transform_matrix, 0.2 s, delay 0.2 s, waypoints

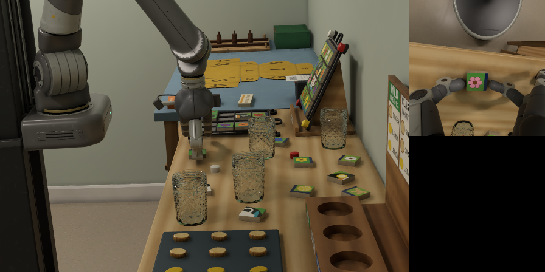R 405 -114 10, 0 5 -100, 2 100 5, 49, tips 0 -37 158, 30 125 157, 0 35 160, -30 122 160. Base. Camera 408 -1765 563, 1 96 -30, 100 -3 -6
matrix: -1.000 0.017 0.001 0.405 0.017 0.999 0.050 -0.114 0.000 0.050 -0.999 0.010; gripper: 0.049; thumb: 0.000 -0.037 0.158; index: 0.030 0.125 0.157; middle: 0.000 0.035 0.160; ring: -0.030 0.122 0.160
base: 0.000 0.000 0.000

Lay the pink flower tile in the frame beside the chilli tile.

matrix: -1.000 0.015 0.002 0.405 0.015 0.999 0.047 -0.113 -0.002 0.047 -0.999 0.011; gripper: 0.038; thumb: 0.000 -0.032 0.158; middle: 0.000 0.030 0.160; ring: -0.030 0.126 0.156
